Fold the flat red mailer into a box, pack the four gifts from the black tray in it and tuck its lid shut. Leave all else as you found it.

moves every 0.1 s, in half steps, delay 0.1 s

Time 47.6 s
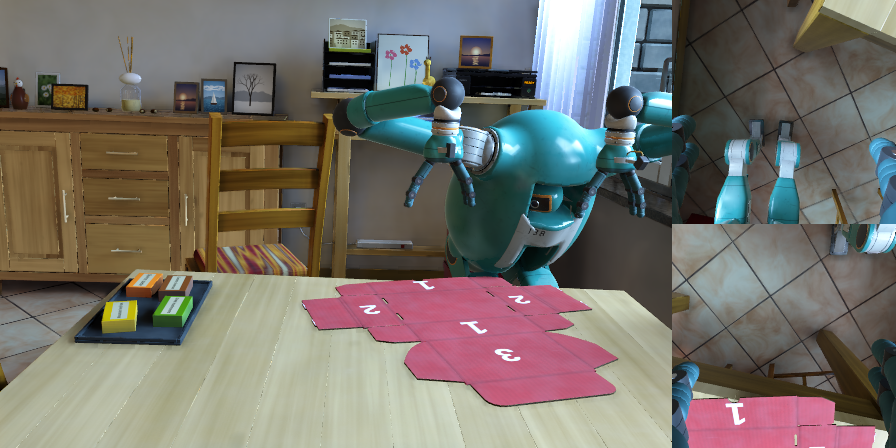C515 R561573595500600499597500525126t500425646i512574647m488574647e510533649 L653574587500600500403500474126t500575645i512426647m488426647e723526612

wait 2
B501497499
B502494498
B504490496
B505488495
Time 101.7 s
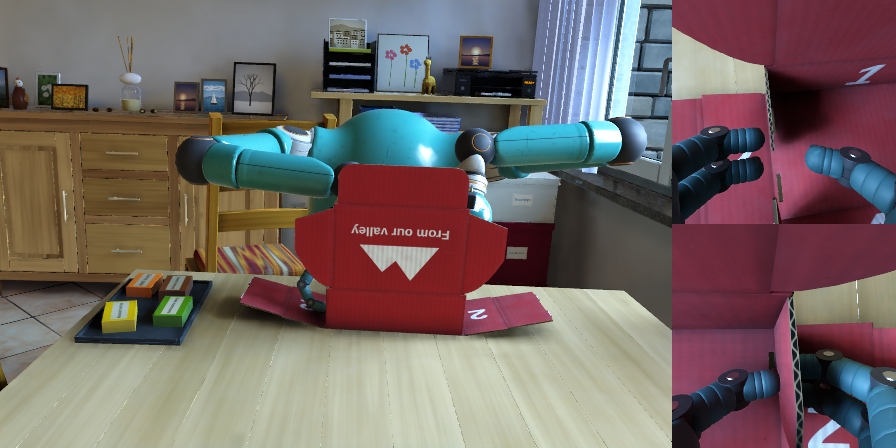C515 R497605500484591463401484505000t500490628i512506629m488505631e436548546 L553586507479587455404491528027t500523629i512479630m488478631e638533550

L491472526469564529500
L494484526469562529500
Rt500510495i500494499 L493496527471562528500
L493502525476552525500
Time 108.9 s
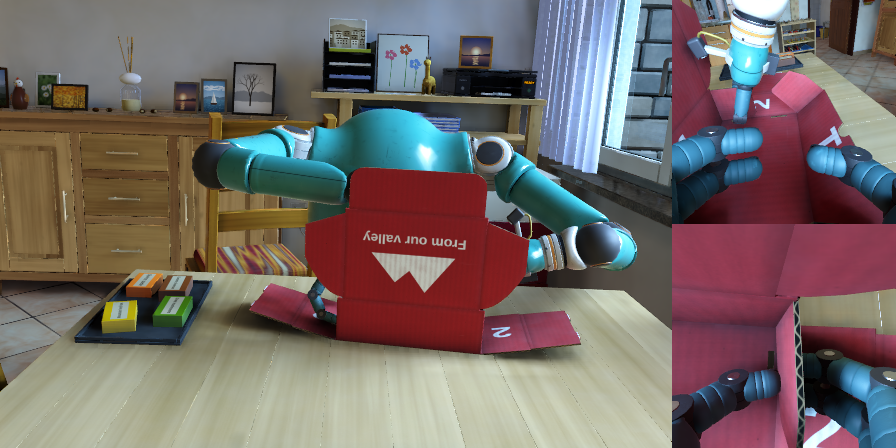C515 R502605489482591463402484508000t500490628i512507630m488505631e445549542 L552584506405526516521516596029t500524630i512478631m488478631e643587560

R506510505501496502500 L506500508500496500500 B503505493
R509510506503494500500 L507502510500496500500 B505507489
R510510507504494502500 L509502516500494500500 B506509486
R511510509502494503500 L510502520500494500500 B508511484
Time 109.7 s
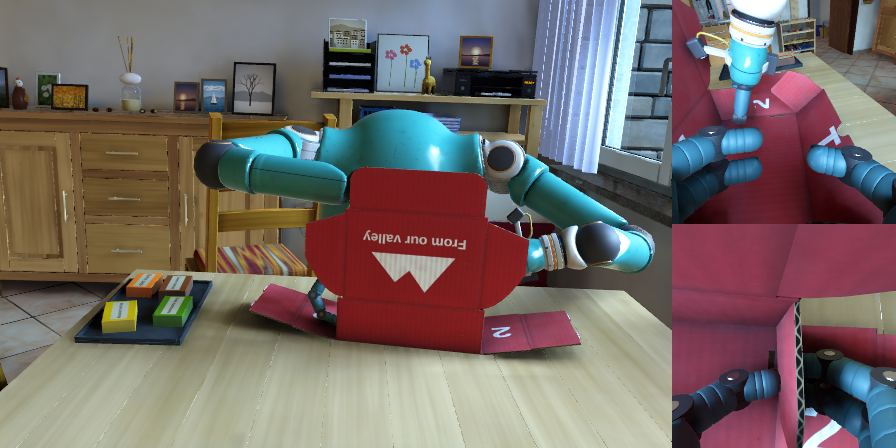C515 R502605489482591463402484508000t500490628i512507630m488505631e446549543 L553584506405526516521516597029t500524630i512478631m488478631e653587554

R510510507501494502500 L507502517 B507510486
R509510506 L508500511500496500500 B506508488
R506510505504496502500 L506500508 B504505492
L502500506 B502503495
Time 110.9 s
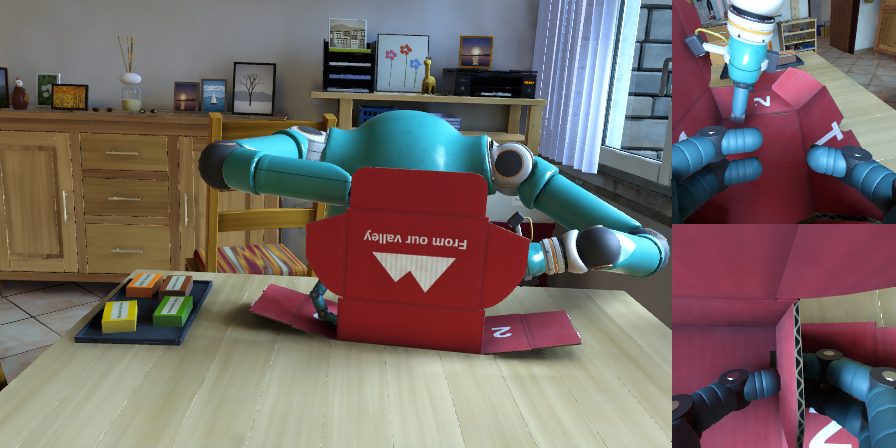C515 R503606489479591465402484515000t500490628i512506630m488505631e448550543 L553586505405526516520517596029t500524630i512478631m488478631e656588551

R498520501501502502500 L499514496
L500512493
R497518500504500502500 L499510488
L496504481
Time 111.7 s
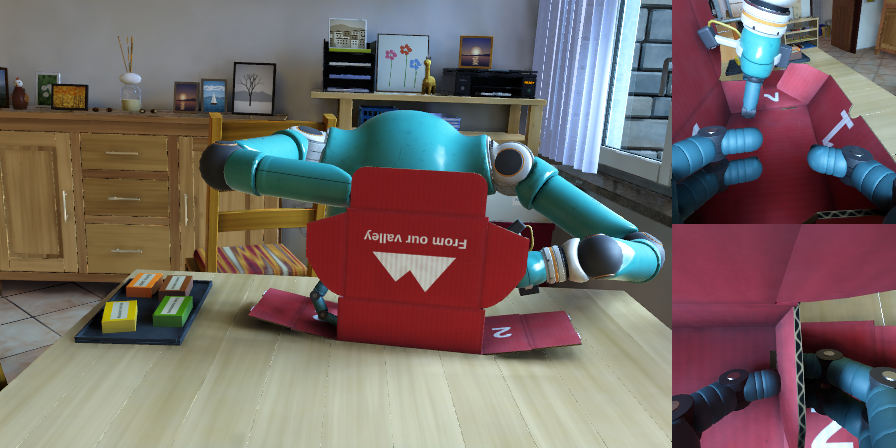C515 R503606489479591464403484516000t500490628i512506630m488505631e448550542 L552588500405526515520517596029t500524630i512478631m488478631e653589548

Lt500499499
hold
Lt500499499
Lt500499500
L496508491
L493510483498500501500
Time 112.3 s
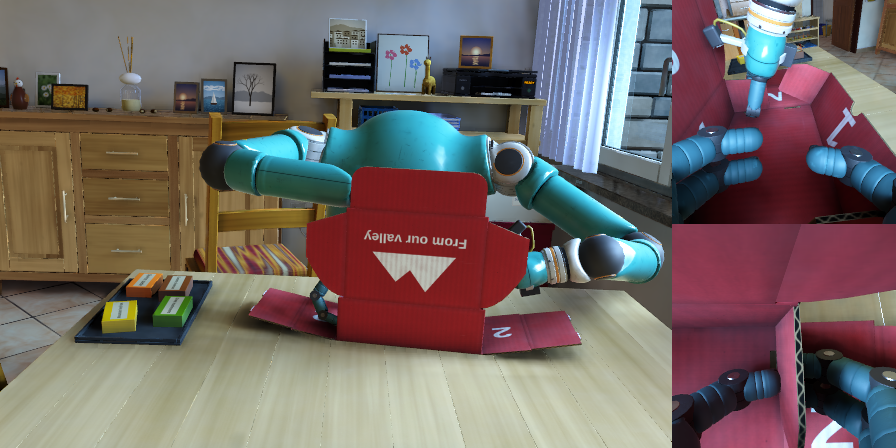C515 R503606489479591464403484516000t500490628i512506630m488505631e448550542 L552588499405526515520517597029t500524629i512478631m488478631e652589547

L491512477500500500500
L491514474501498502500
L494516477501498502500
L494518482503498500500
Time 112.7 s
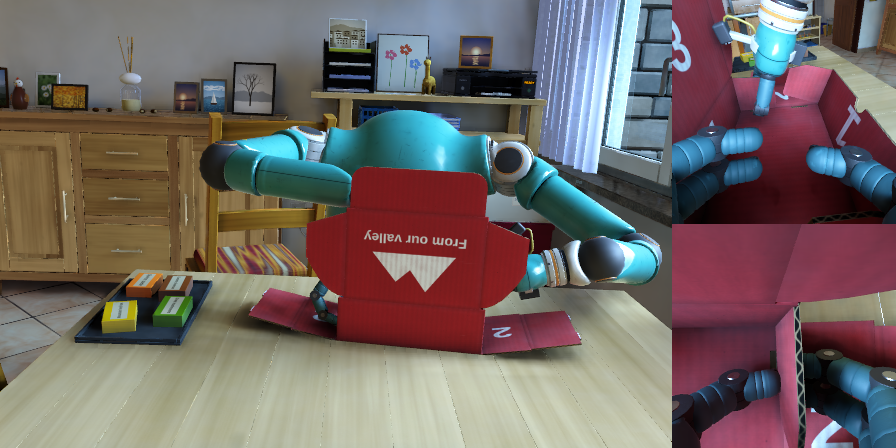C515 R503606489479591464403484516000t500490628i512506630m488505631e448550542 L550588495405527515520515597028t500524629i512478631m488478631e650589545

L497522485503498500500
L497522490504500502500
L497522492504500502500t500499501
L497522495501498502500
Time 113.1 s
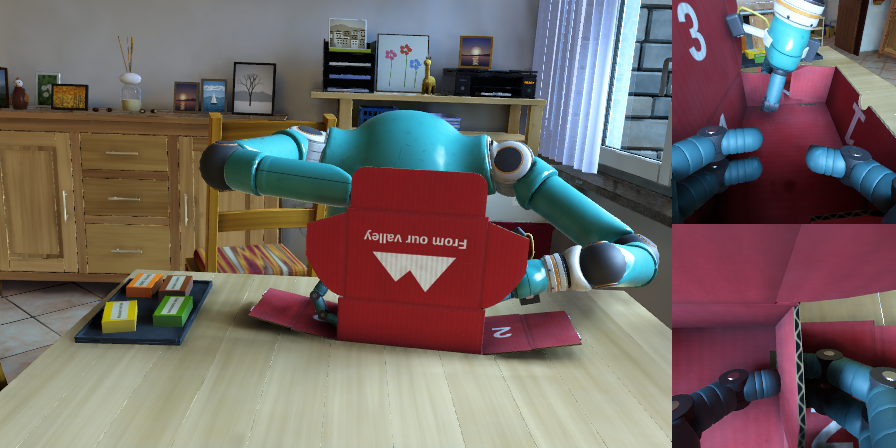C515 R503606489479591464403484516000t500490628i512506630m488505631e448550542 L550589492405527515519511598028t500523629i512478631m488478631e648589543

hold
hold
Lt500501500
L500520497t500496500i500504500m500504500
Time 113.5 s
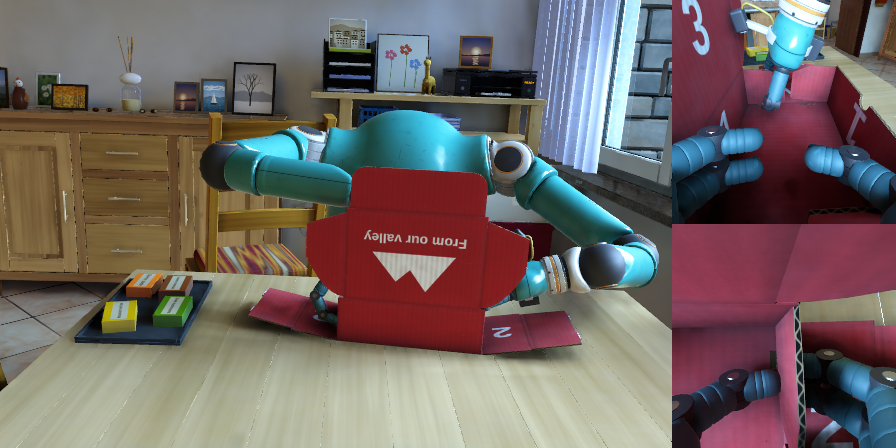C515 R503606489479591464403484516000t500490628i512506630m488505631e448550542 L550590491405527515518509598027t500523630i512478631m488478631e647589542

L500520497500500503500t500495500i500505500m500505500
L500520497502500503500i500505500m500505500
L499522498502500503500t500496499i500505500m500504500
L499522498505500504500t500501499i500501500m500501499
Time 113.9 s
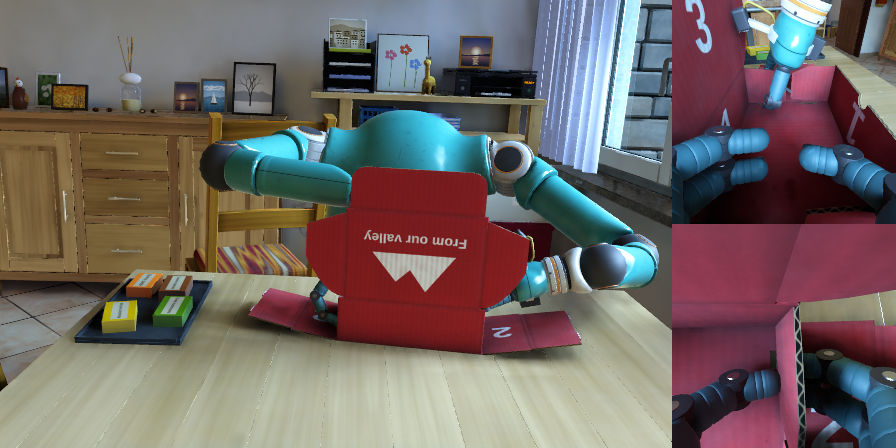C515 R503606489479591464403484516000t500490628i512506630m488505631e448550542 L550590491405527515518508598018t500518630i512483631m488482631e647589542

L500524497507500503500t500495497i500504498m500506497
L500524497508500501500t500489494i500509496m500511495
Lt500487492i500511494m500512494
Lt500491495i500508496m500510496
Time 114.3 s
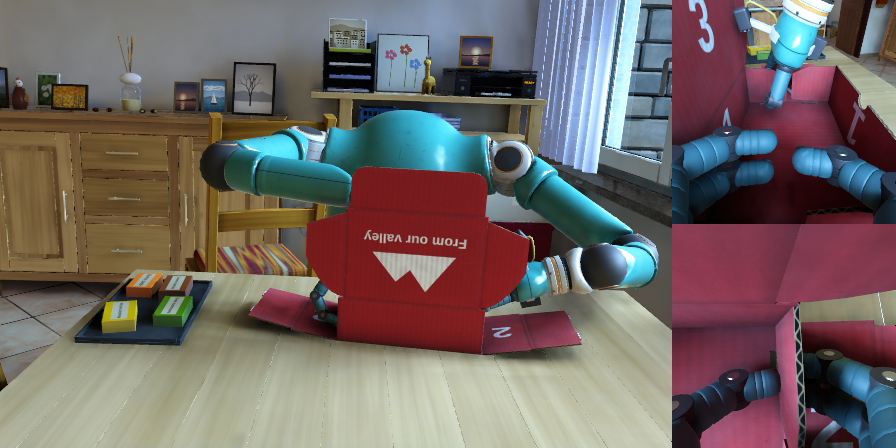C515 R503606489479591464403484516000t500490628i512506630m488505631e448550542 L550590490405528515517508598002t500510624i512491627m488489627e647588542

Lt500497500i500502500m500505499
Lt500502504i500497503m500501502
Rt500506497i500494498m500491494 Lt500505505i500495504m500499503
R498516501t500502499i500498499m500497498 Lt500505503i500495503m500498502
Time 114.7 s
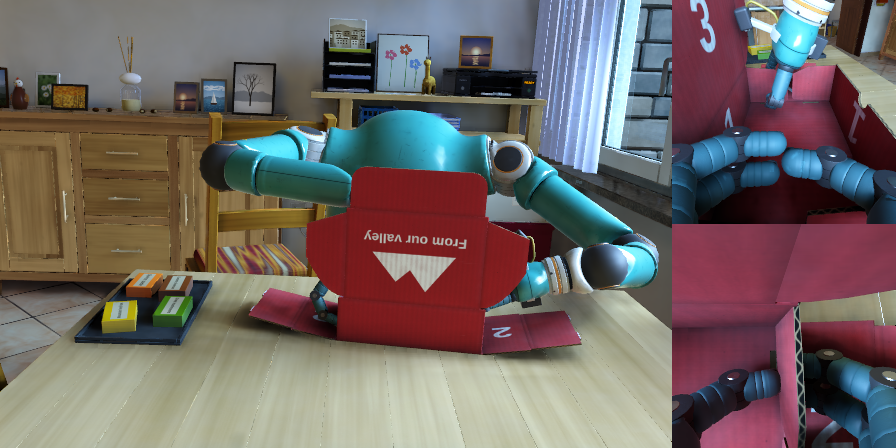C515 R503606489479591464403484516000t500490628i512506630m488505631e448550542 L550590490405528514517508598002t500509626i512492628m488489629e647588542

R498512501t500499500i500501500m500501500 L498524501507500503500t500504502i500496502
R498508501501500502500t500498500i500502500m500502500 Lt500503501i500497501
R498500501499500498500t500497500i500503500m500504500 L498524501505500504500t500502501m500500501
R501480504494500495500t500496500i500504500m500505501 Lt500502501i500498501
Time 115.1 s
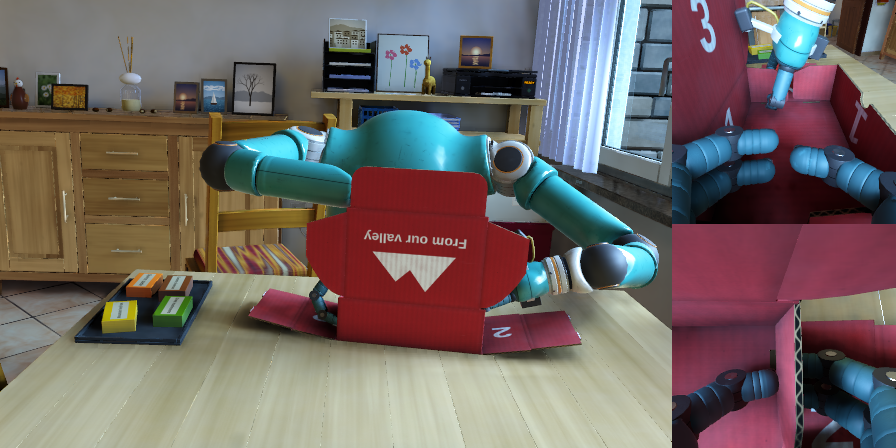C515 R503606489479591464403484516003t500488628i512508630m488507630e448550543 L550590490405528514517509598009t500513628i512488630m488486630e647588542

R500456507489500491500t500488501i500513501m500516501 L500524503505502504500
R497432512482498486500t500481502i500518501m500518500 L500524503
R490422517482498481500t500486502i500517501m500518500 Lm500500499
R469432522491498474500
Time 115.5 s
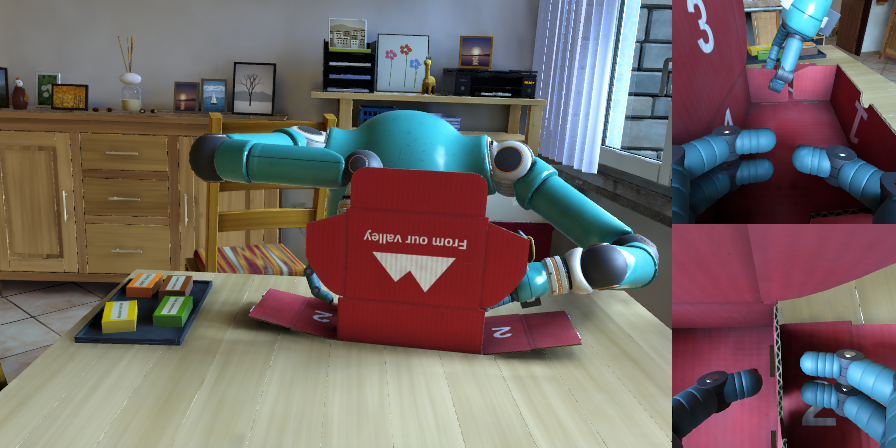C515 R502595492487588455401494516031t500473630i512522631m488522631e443547545 L550590490405528514517509598011t500514629i512486630m488485631e647588542

R445452527507498468500i500505500
R422478529522498465500 Li500499500m500501500
R409496528529494462500 Lt500501500
R404516524531492458500t500500499
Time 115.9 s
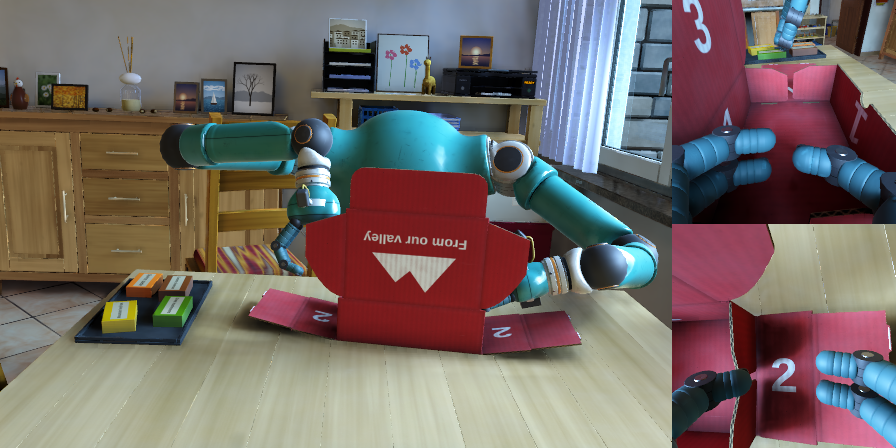C515 R487586499513593464403519515043t500469630i512529631m488530631e421544564 L550590490405528514518509598012t500515629i512486631m488484630e647588542

R407530522529490457500
R421534517525492463500e459512563
R440528513519492472500
R467518506510496483500
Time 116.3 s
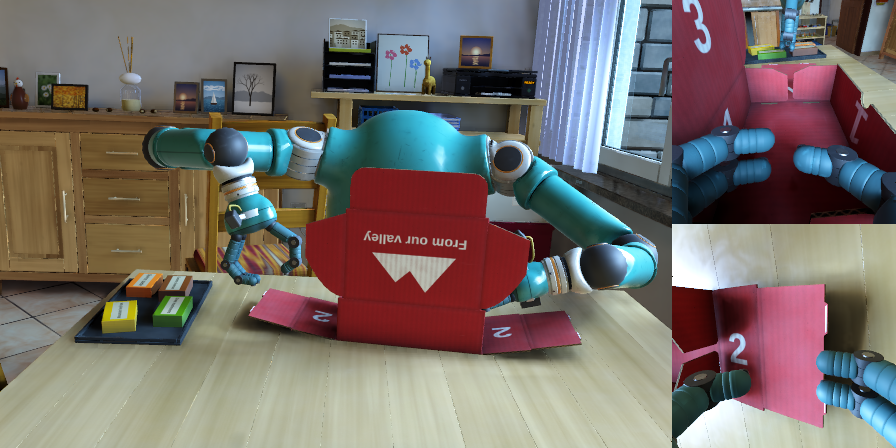C515 R472591503537591481410540514043t500469629i512529631m488530631e412547576 L550590490405528514518509598013t500515629i512486631m488484631e647588542

hold
hold
hold
hold
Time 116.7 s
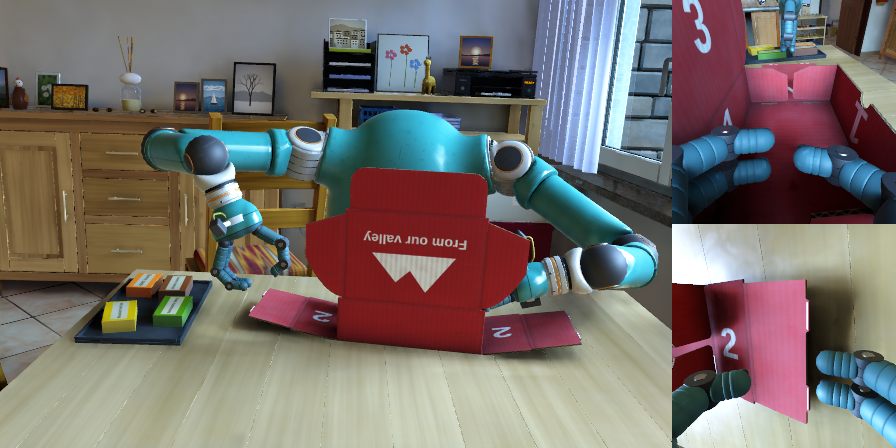C515 R470593504542589484411544514043t500469629i512529631m488530631e411547579 L550590490405528514518509598013t500515629i512486631m488484631e647588542

hold
R502504496
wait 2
R499502498
hold
R500504497
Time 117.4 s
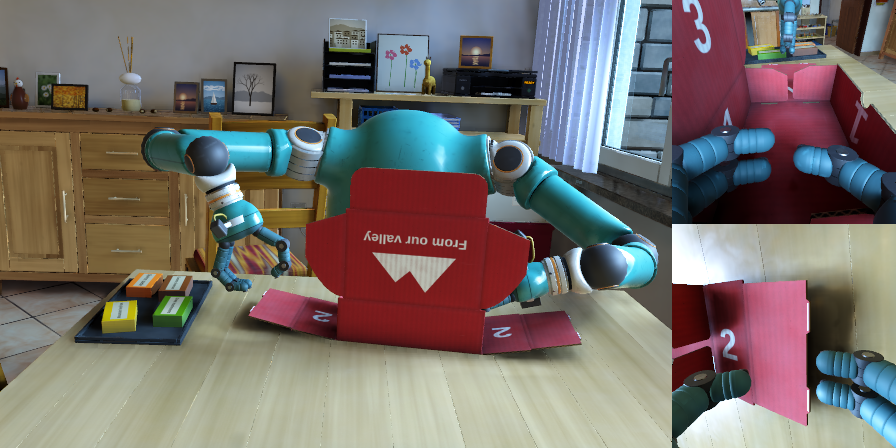C515 R470593504542589484411544514043t500469629i512529631m488530631e411548579 L550590490405528514518509598013t500515629i512486631m488484631e647588542

R500518497503498500500
R500534497504498502500
R503544498
R507546495502500503500
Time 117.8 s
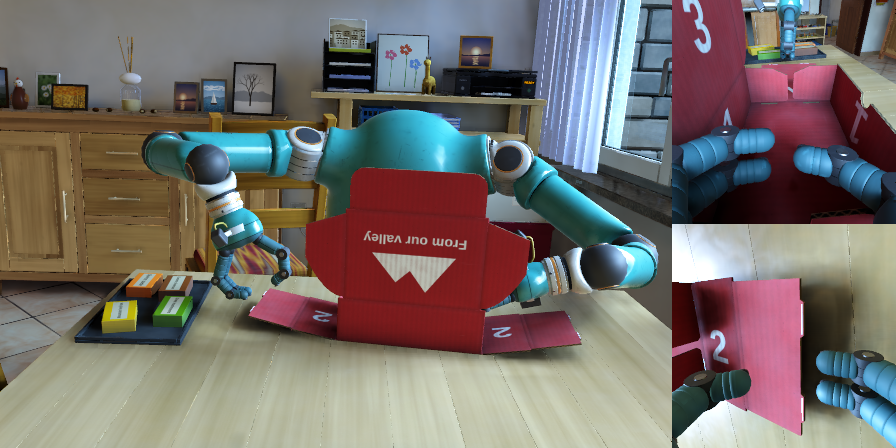C515 R470598503541590486411543514043t500469629i512529631m488530631e411549578 L550590490405528514518509598013t500515629i512486631m488484631e647588542

R514534495
R524518495
R530504493499498496500
R531496492497500490500
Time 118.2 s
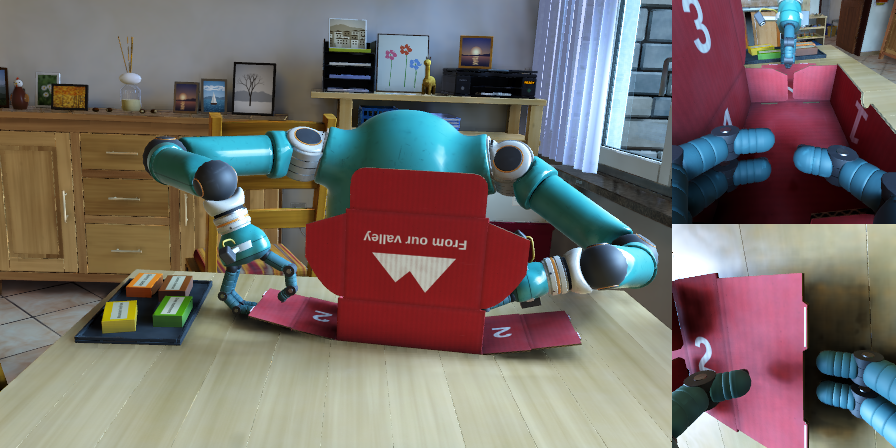C515 R474604503540590486410542514043t500469629i512529631m488530631e412552576 L550590490405528514518509598013t500515629i512486631m488484631e647588542

R523484488491504487500
R517474486482508486500
R510464483475514486500
R508458480473516487500
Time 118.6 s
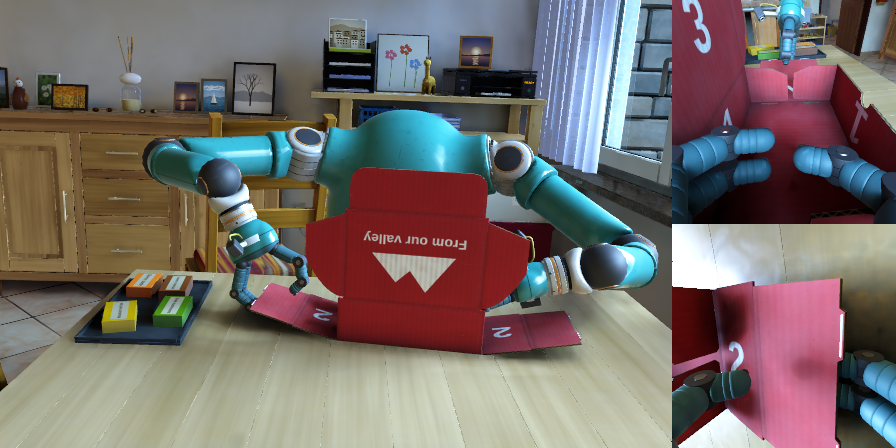C515 R478599500548584476416552513043t500469629i512530631m488530631e412553576 L550590490405528514518509598013t500515629i512486631m488484631e647588542

R511450477474518484500
R515450477474518481500
R521452478475518479500e489488525
R524454475475518479500i500499499e493486517
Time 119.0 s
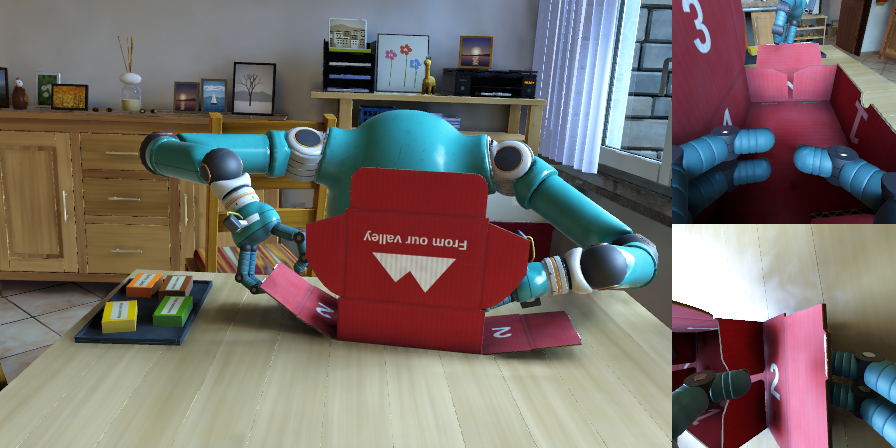C515 R482587495554569452426566512044t500469629i512530631m488530631e408550584 L550590490405528514518509598013t500515629i512486631m488484631e647589542

R527458476476520480500e495492513
R531460478478520479500
R538464485481518477500
R542468490484516474500m500499499 Lt500499500i500501500m500502500
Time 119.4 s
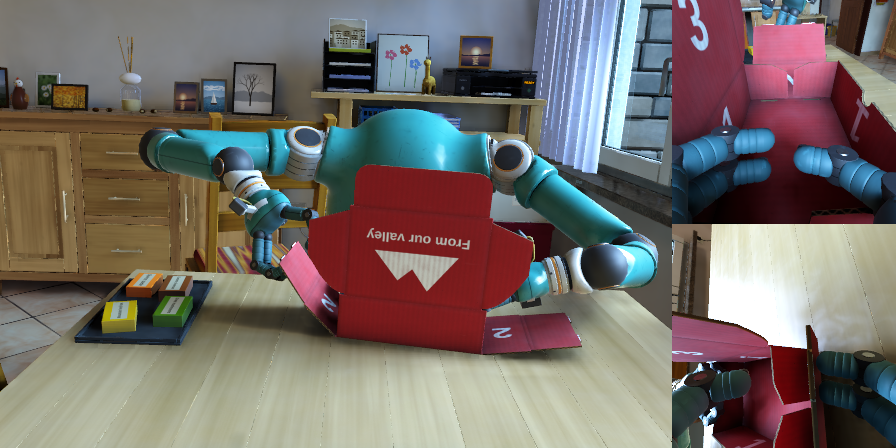C515 R487579491555553436437577510044t500469629i512529630m488531631e408549586 L550590490405528514518509598013t500515629i512486631m488484631e647588542

R546468489489510471500m500498499
R551472488493504470500
R549480490495502472500
R540486491495502476500
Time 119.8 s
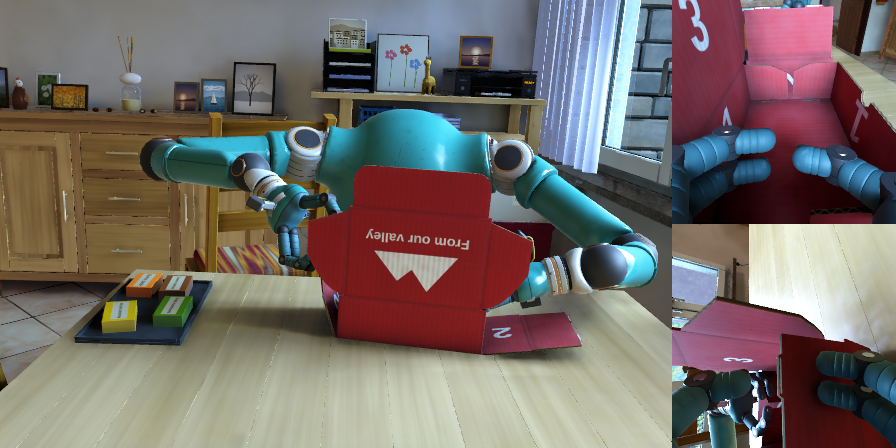C515 R498571489560536429455589507044t500469629i512529630m488530630e409554583 L550590490405528514518509598012t500514629i512486631m488484631e647588542

R523494494498502487500m500498500 Li500499500
R509498496499500496500m500498500 Lt500501501
Rm500498500
Lt500501500
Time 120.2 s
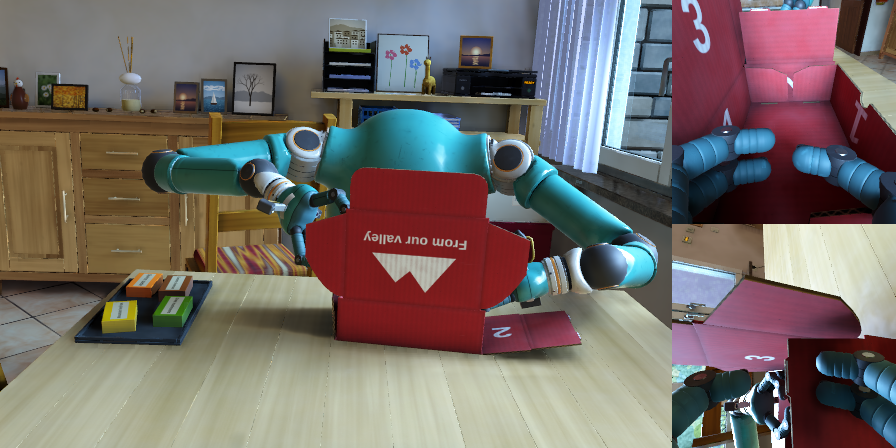C515 R502570488563530428463593506043t500469629i512529630m488529630e410560580 L550590490405528514518509598013t500515630i512486631m488484631e647588542

hold
R508504497
R517504496e508506484
R524506493
R527506493m500501500
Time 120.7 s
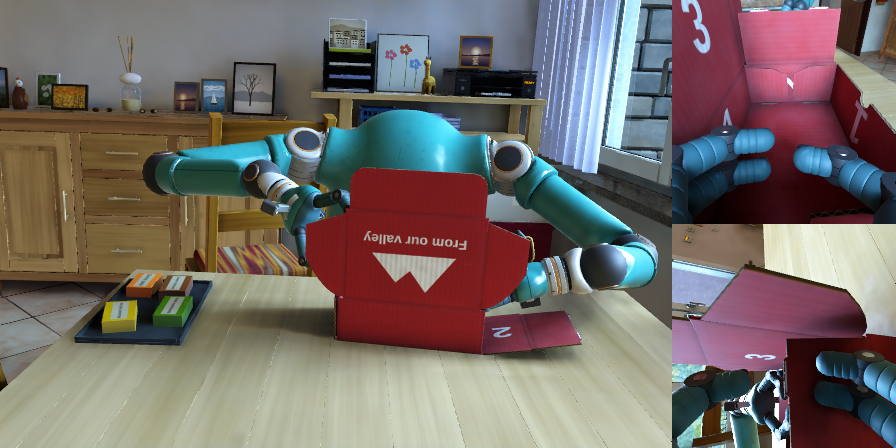C515 R505570488563530428463593506042t500469629i512529630m488528630e412561578 L550590490405528514518509598013t500515629i512485631m488484631e647589542

R527508493m500501501
R528512495m500501501
R530518493500500503500m500501501
R527520493501500504500m500501501
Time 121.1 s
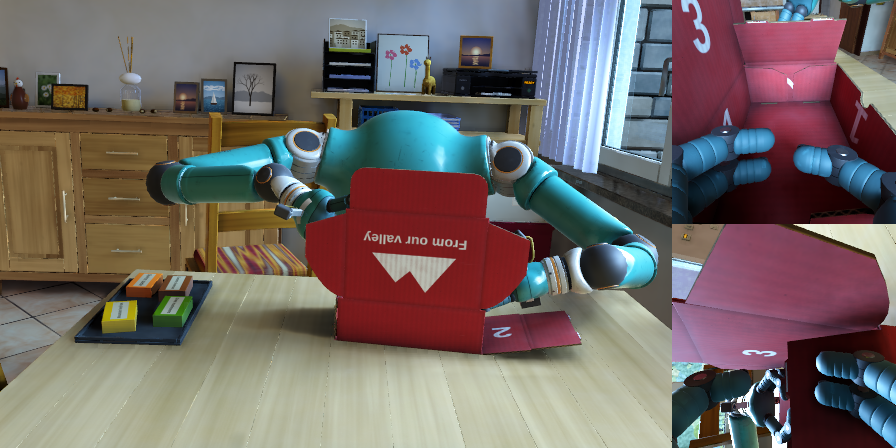C515 R510572487563530428462593506043t500469629i512529630m488529630e414565574 L550590490405528514518509598013t500515629i512485631m488484631e647589542

R509520496502500503500
R490520500501500502500m500501501
R474520501
R463520504501500502500m500504501
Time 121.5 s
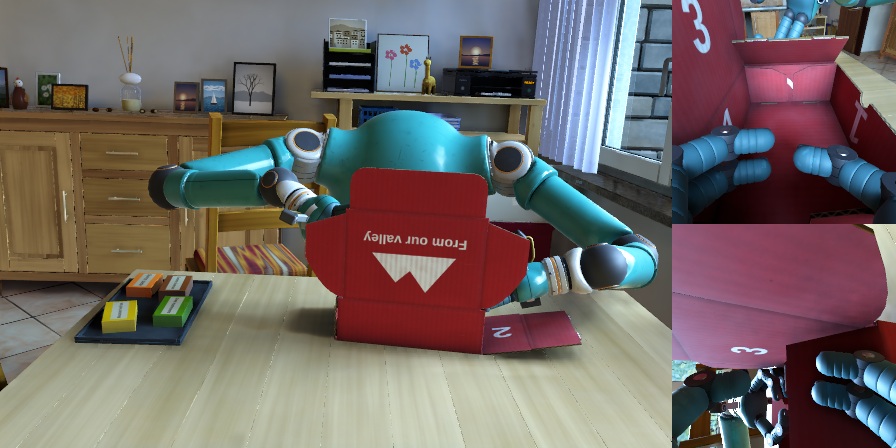C515 R510575487562532428460591506041t500469629i512529630m488526630e415566574 L550590490405528514518509598013t500515629i512485631m488484631e647589542

R465528503m500505501e483484527
R472534503501500504500m500505501
R480538500501502509500m500504501
R489538498502502513500
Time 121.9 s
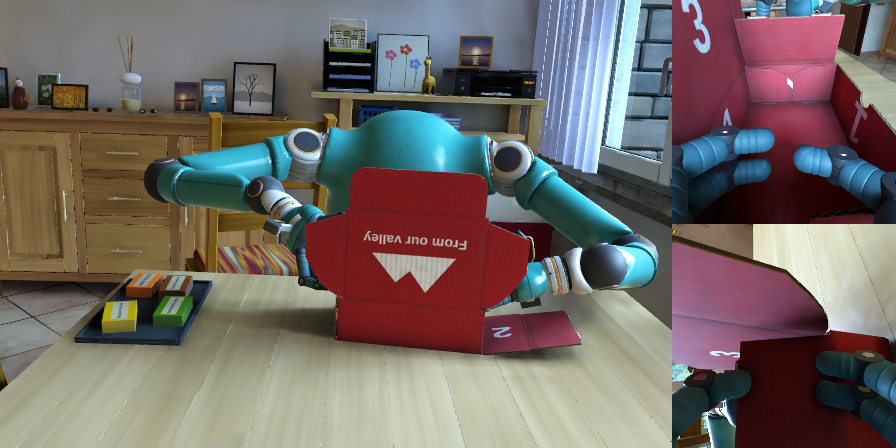C515 R504581488561534428457590506043t500469629i512529630m488530631e412564578 L550590490405528515518509598013t500515629i512485631m488484631e647588542

R499536498503500522500
R505530497506498533500m500499500
R512522496508500546500
R514518495509500557500m500498499
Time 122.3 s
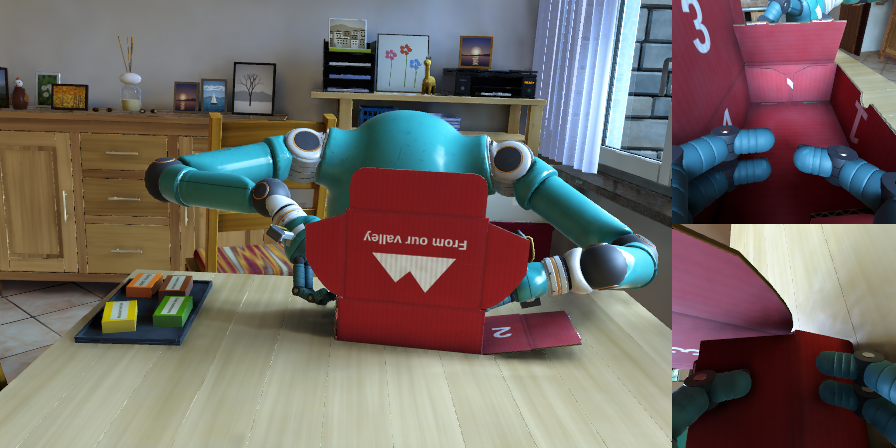C515 R503588488550550430437577510044t500469629i512529630m488531631e414562573 L550590490405528514518509598013t500515629i512485631m488484631e647588542

R515518497511500563500 L500524503
R513520498512500565500t500501501e559462424
R512524496512500565500e566462424
R509524496511500563500
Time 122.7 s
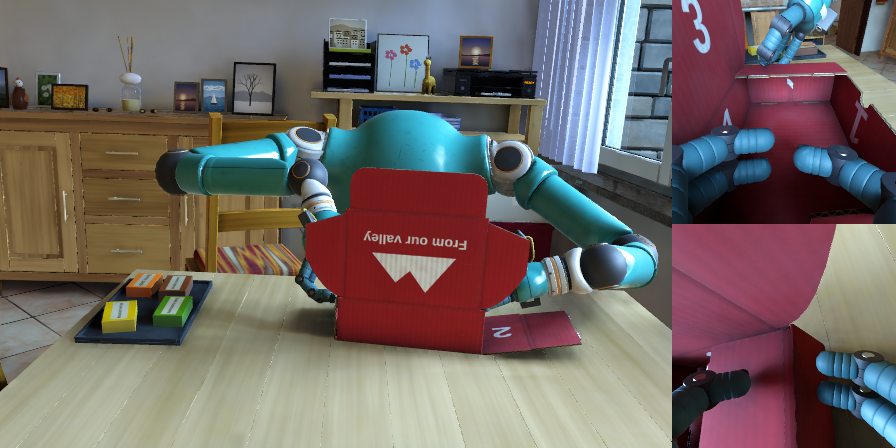C515 R505591488526570433412545514043t500470629i512529630m488530630e422557562 L550590490405528515518509598013t500515629i512485631m488484631e647588542

R508524497510500559500
R505520497509500550500
R503514498505500531500
hold
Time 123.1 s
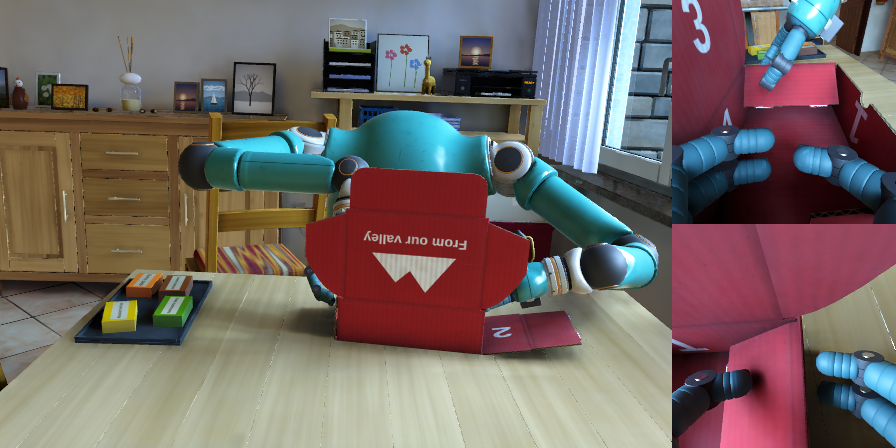C515 R506595488495578438401506515042t500470629i512529630m488530630e439551548 L550590490405528515518509598013t500515629i512485631m488484631e647589542

hold
R496508498i500496500m500496500
R496512498500500503500m500495500
R495514496i500495500m500495500
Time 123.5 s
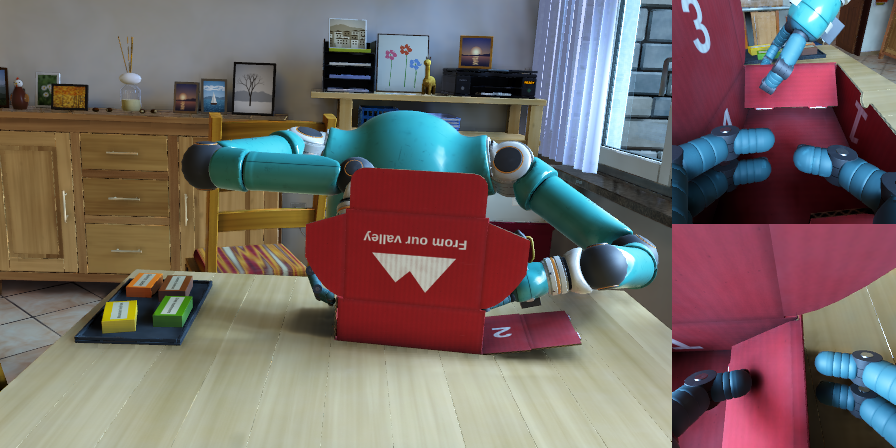C515 R506596488494578438401504515040t500470629i512527630m488527630e439551548 L550590490405528515518509598013t500515629i512485631m488484631e647589542

R495512496498500504500i500496500m500495500
R492512496499502506500i500496500m500495500
R493514497499502506500i500496500m500495500
R492514496498500504500i500496500m500495500
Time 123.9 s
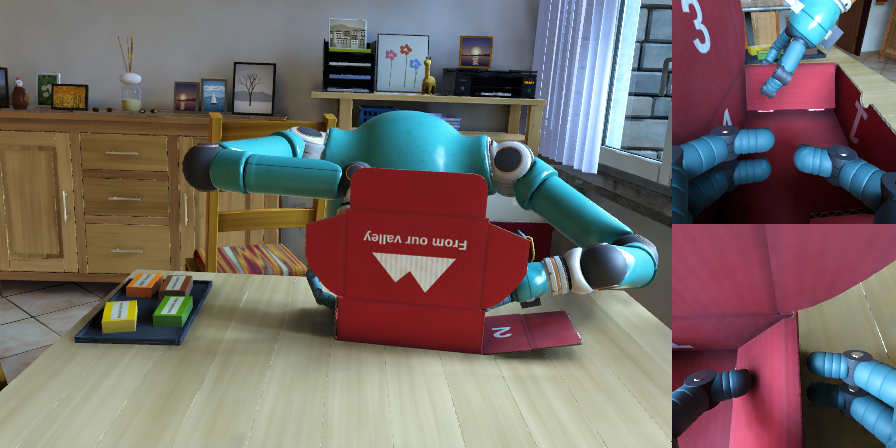C515 R505597488491577437401501515036t500469630i512522630m488522630e439551547 L550590490405528515518509598013t500515629i512485631m488484631e647589542

R493514497498500504500i500496501m500495501
R492512496498500504500i500496501m500495501
R493512497499500506500t500497501i500495500m500495500
R493510497499500506500i500495500m500494500
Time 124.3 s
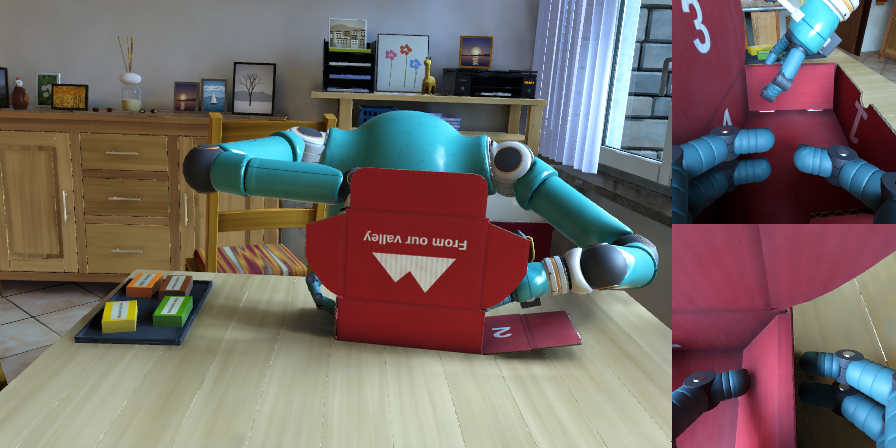C515 R504599487489576436401498515031t500469630i512518631m488516631e439552547 L550590490405528515518509598013t500515629i512485631m488484631e647589542

R495508496499500506500i500495500m500494500
R495506496497500507500i500495500m500495500
R495506496497500507500i500495500m500494500
R496506498497500507500t500500501i500495500m500494500
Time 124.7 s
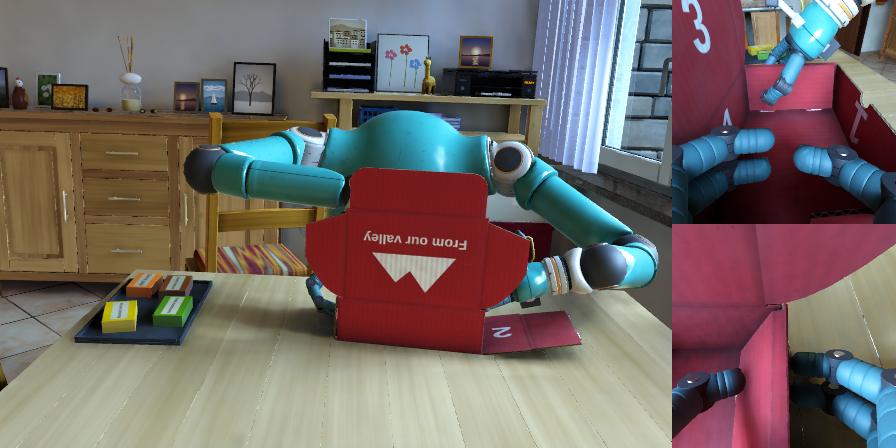C515 R502600487485574434401493515028t500465631i512511631m488509631e440553547 L550590490405528514518509598013t500515629i512485631m488484631e647589542

R498506497497500507500i500495500
R498506497497500507500i500495500
R498506497497500507500t500503500i500499499m500498499
R498506497497500507500t500508498i500497497m500496497
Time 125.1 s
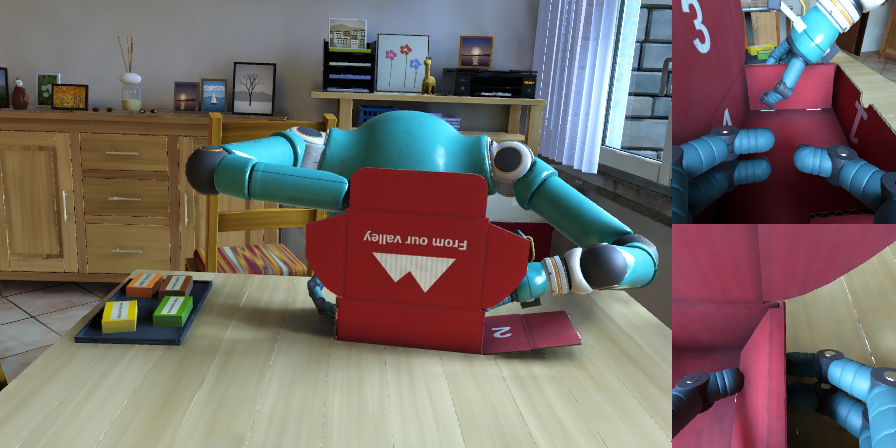C515 R502601487481572433402489515024t500465632i512507631m488505631e441553546 L550590490405528515518509598013t500515629i512485631m488484631e647589542

R498506497497500507500t500513496i500495496m500493495
R496506498499500506500i500494496
R496506498499500506500m500493496
hold
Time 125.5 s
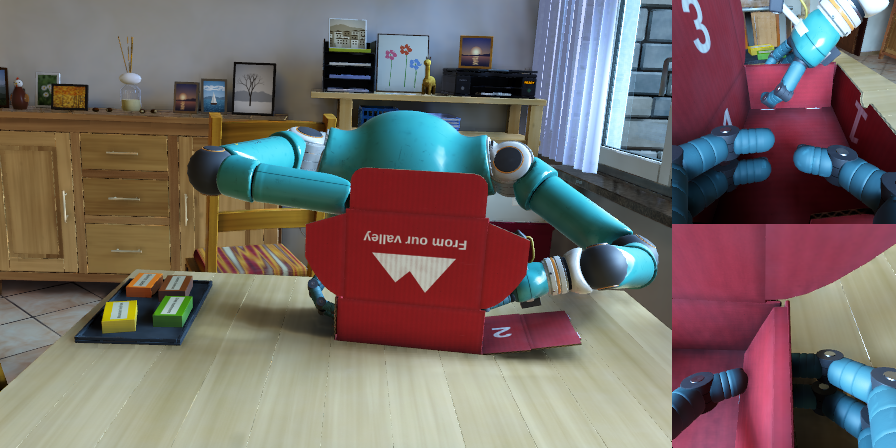C515 R502601487479570431402486515021t500467631i512507630m488504630e442553546 L550590490405528515518509598013t500515629i512485631m488484631e647589542

hold
hold
R496506498502500499500
R498504497501500494500
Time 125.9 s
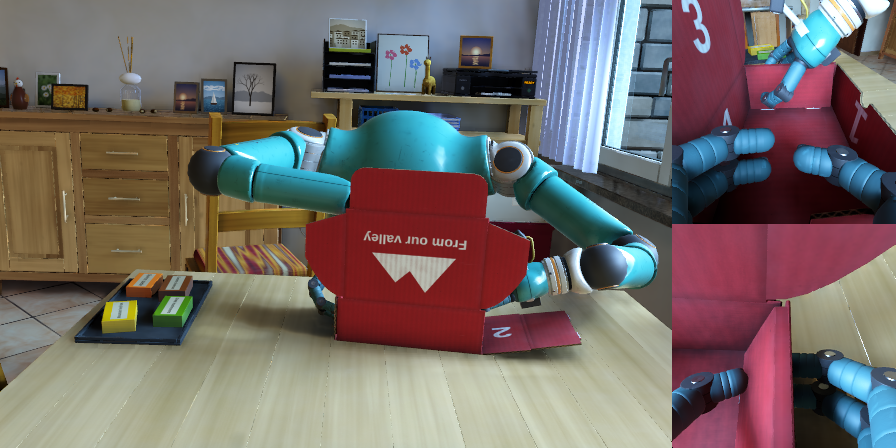C515 R502601487479570431402486515021t500467631i512507630m488504630e442553546 L550590490405528515518509598013t500515629i512485631m488484631e647589542

R498502497499502491500
R500502497497502490500
R500500497499500491500
R500498497499500491500t500509497i500496498m500495497
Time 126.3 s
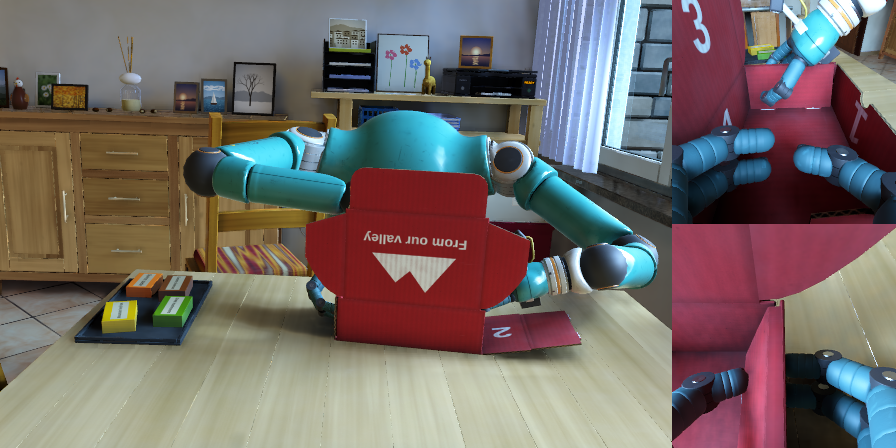C515 R502601487484570431401493516020t500468631i512506629m488504630e440554547 L550590490405528515518509598013t500515629i512485631m488484631e647589542

Rt500507497i500498499m500496498
R500500497500500497500
hold
R500502497500500500500
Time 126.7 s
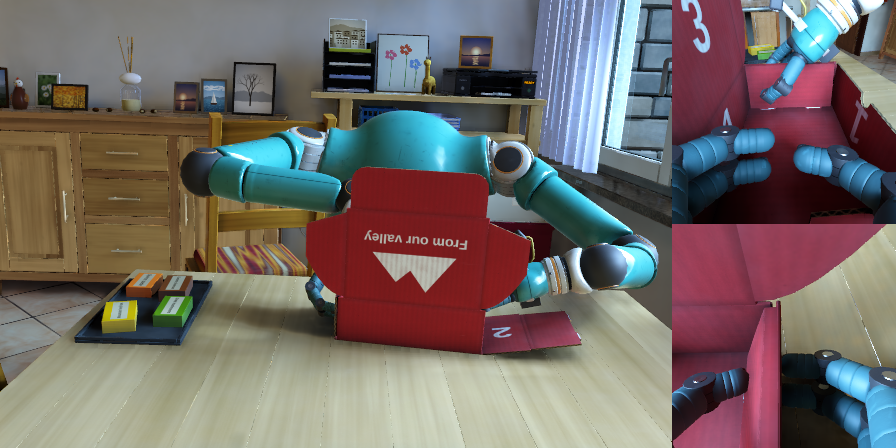C515 R502601487487571431401497515019t500468631i512505629m488504630e438554548 L550590490405528514518509598013t500515629i512485631m488484631e647589542

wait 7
R500500497
hold
hold
hold
Rt500510496i500496498m500493496
Ri500495498
Rt500511495
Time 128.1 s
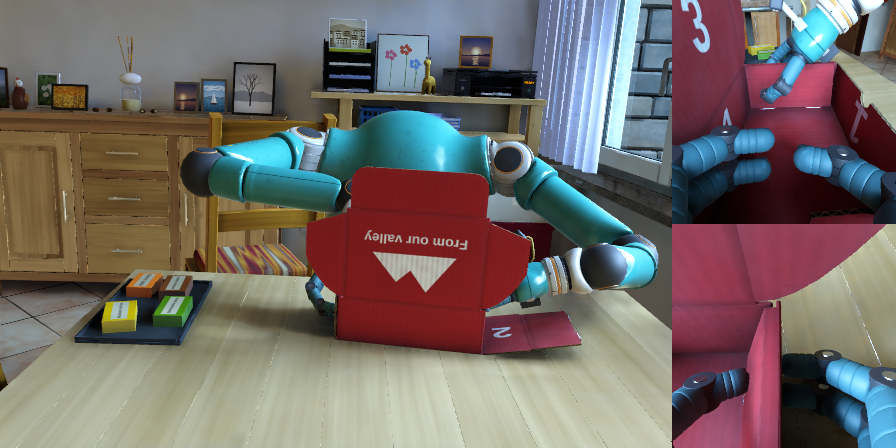C515 R502601487487571430401497515019t500469631i512505629m488504630e438554548 L550590490405528514518509598013t500515629i512485631m488484631e647589542

hold
Rm500492496
hold
hold
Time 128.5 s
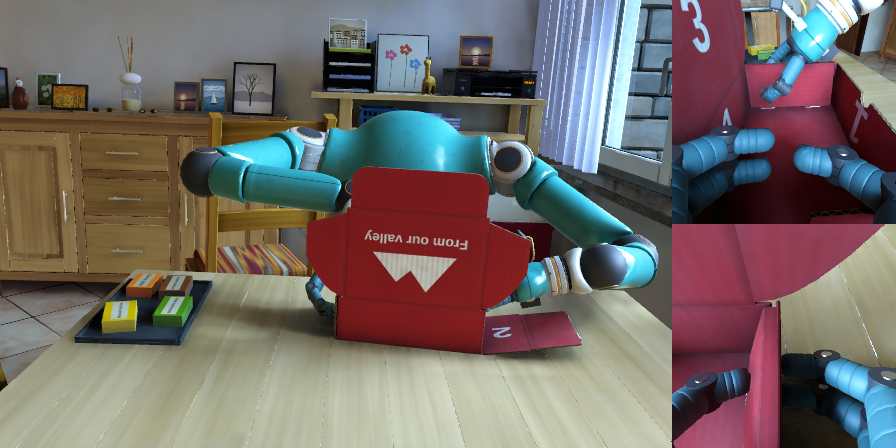C515 R502601487487571430401497515017t500470630i512505629m488504630e438554548 L550590490405528514518509598013t500515629i512485631m488484631e647589542

hold
hold
hold
Rt500510495i500495497m500492495
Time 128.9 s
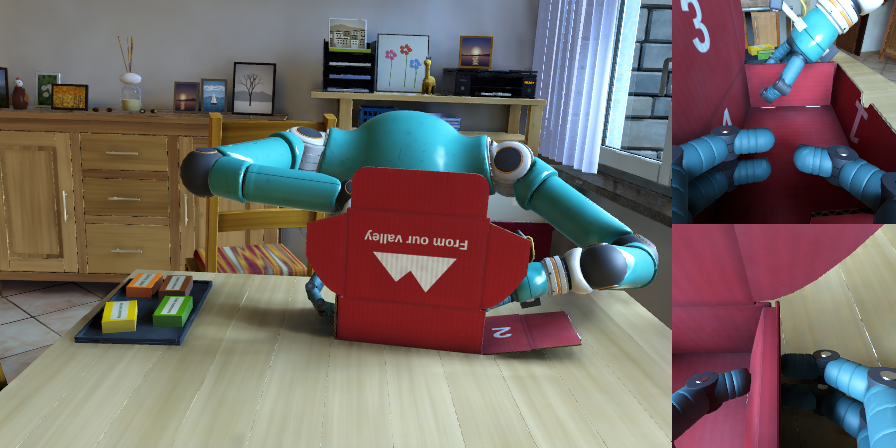C515 R501601487487571430401497515016t500470630i512505629m488503630e438554548 L550590490405528514518509598013t500515629i512485631m488484631e647589542

Rt500512494i500494496m500491494
Rt500513493i500493496m500490493
Rt500514493i500492496m500489493
hold
